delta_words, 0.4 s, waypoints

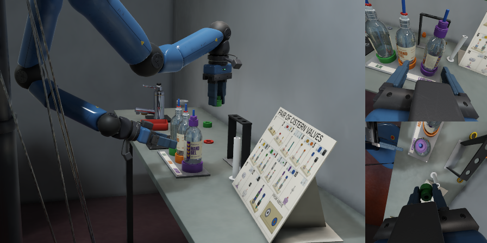R 117 289 1564, 0 100 0, 66 0 75, 33. L -44 445 1621, 86 34 38, 40 0 -91, 84. Base. Camera 1383, 0 23 97, 100 -2 0

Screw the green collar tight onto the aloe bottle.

R left 5 up 13 away 36 ccw 7 close 6 L right 0 B500500500
